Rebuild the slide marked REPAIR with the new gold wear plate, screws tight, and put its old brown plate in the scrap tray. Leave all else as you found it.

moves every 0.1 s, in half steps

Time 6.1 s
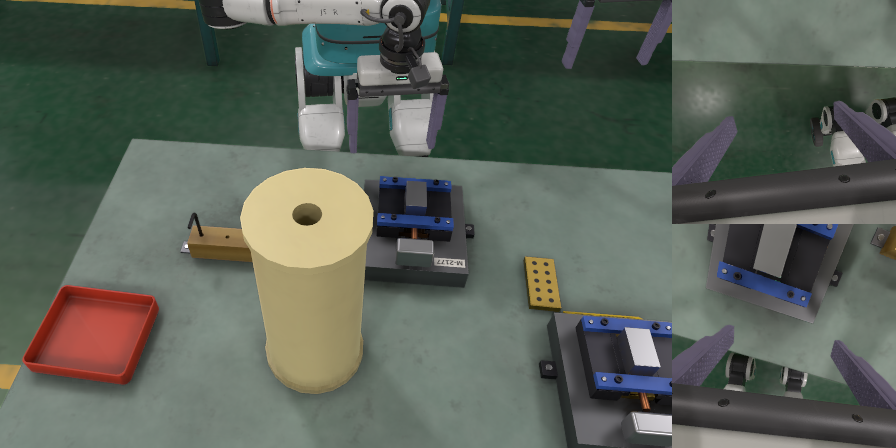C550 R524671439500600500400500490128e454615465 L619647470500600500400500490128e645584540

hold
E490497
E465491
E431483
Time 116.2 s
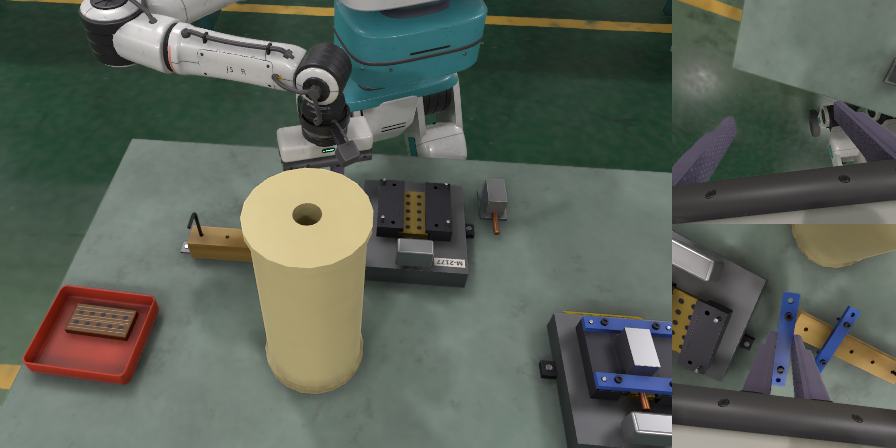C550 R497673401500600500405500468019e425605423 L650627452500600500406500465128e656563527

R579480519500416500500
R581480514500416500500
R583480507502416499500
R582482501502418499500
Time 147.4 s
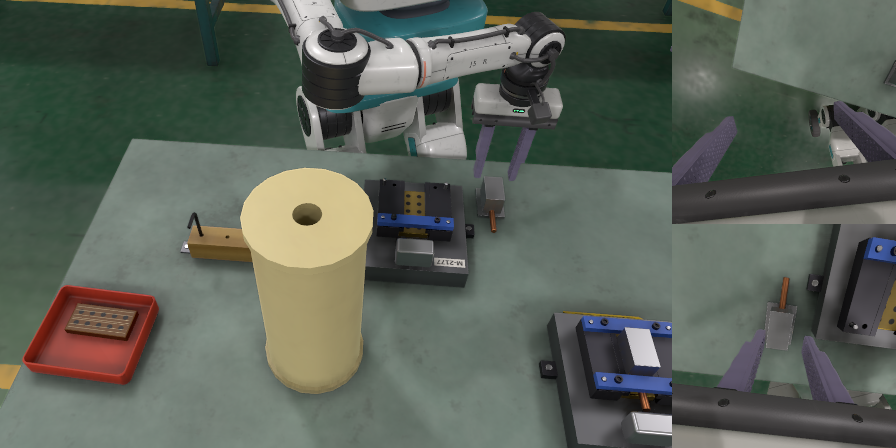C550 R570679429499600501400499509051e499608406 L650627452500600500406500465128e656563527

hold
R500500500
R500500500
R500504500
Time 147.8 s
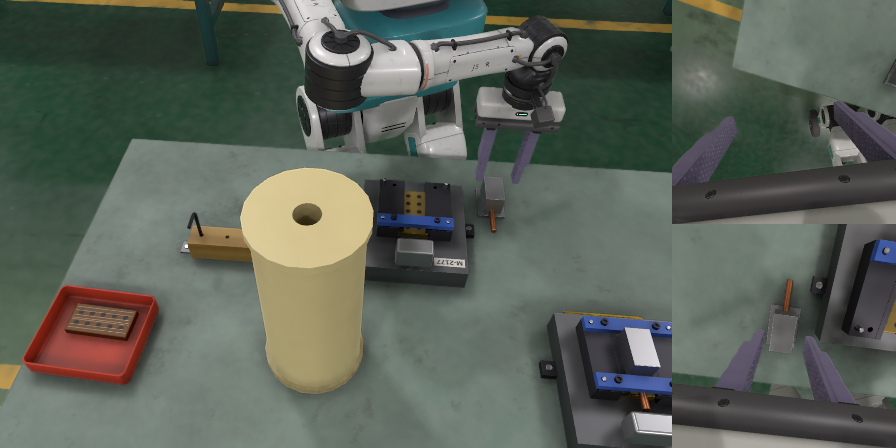C550 R571680429499600500400499509051e500608406 L650627452500600500406500465128e656563527

R501520497499502498500
R503536497
R502546499500502500500
R500546500
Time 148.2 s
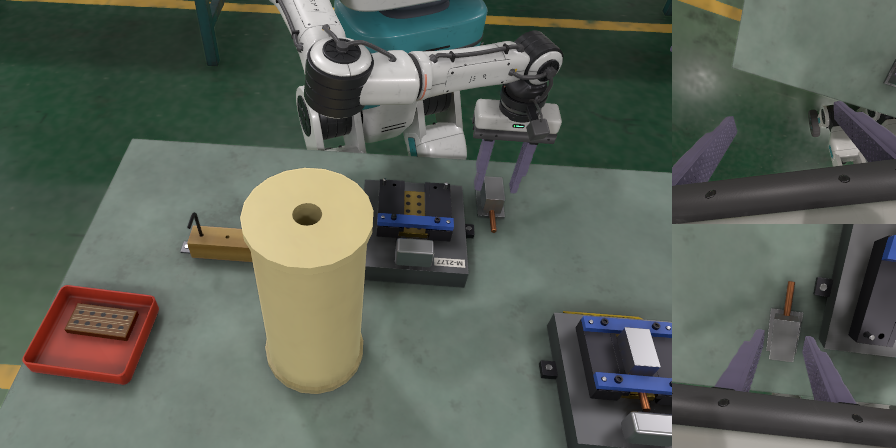C550 R571685428500600500400500510051e500612406 L650627452500600500406500465128e656563527

R500532500
R500518500
hold
R500502500
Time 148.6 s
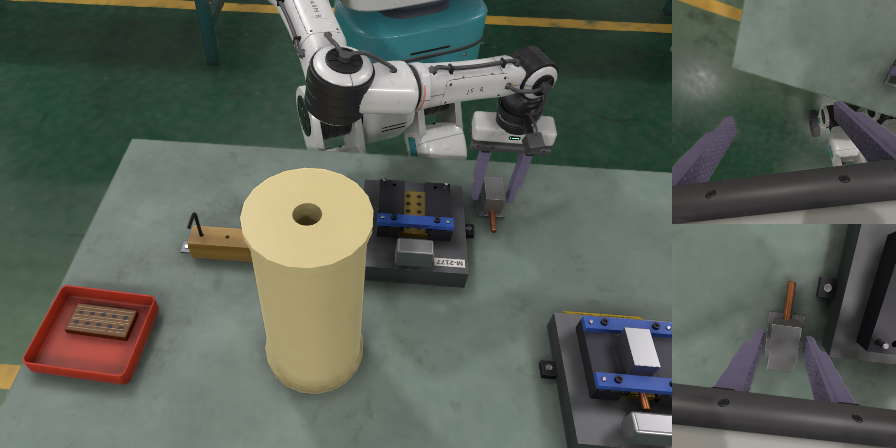C550 R571692428500600500401500510051e500615407 L650627452500600500406500465128e656563527

R500500500499500498460
R500500500499500498460
R500500500500500500460
hold
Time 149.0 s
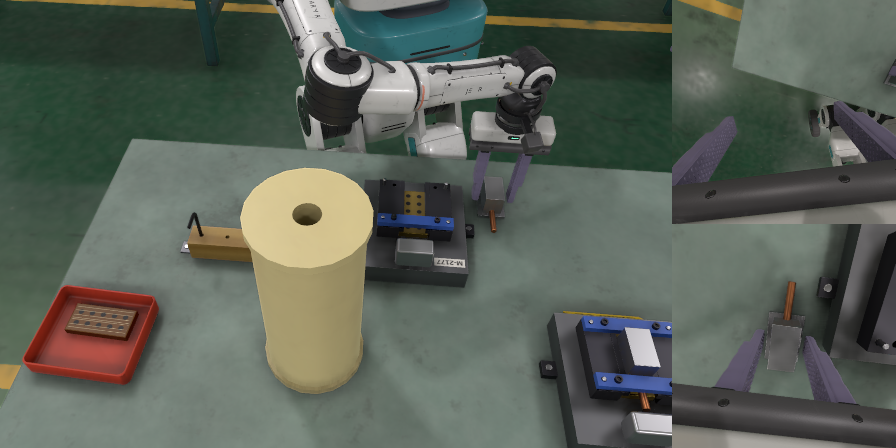C550 R571692428500600500401501510046e500615407 L650627452500600500406500465128e656563527

R500500500500500500460
R500500500500500500490
R500500500500500500490
R500500500500500500490
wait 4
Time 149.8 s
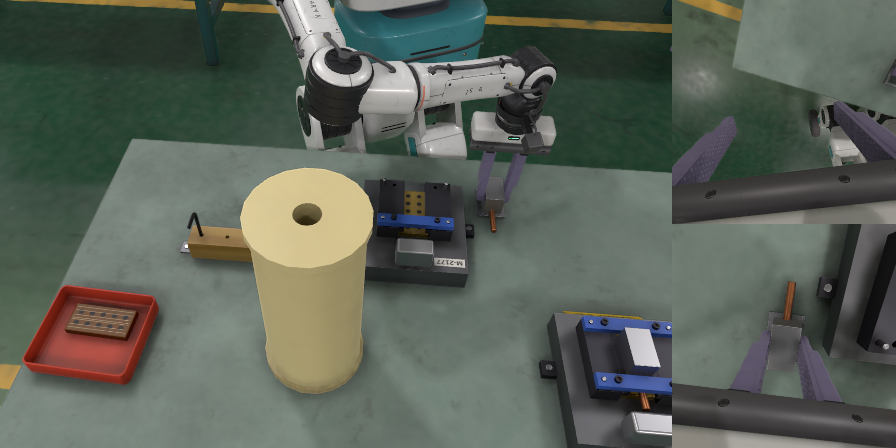C550 R571692428500600500401500510034e500615407 L650627452500600500406500465128e656563527

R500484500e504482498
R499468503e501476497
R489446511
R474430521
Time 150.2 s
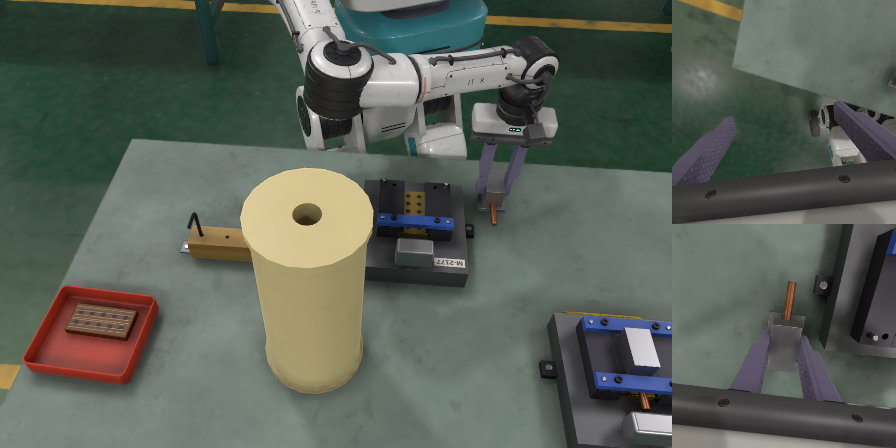C550 R570686430500600500401500510034e499611406 L650627452500600500406500465128e656563527

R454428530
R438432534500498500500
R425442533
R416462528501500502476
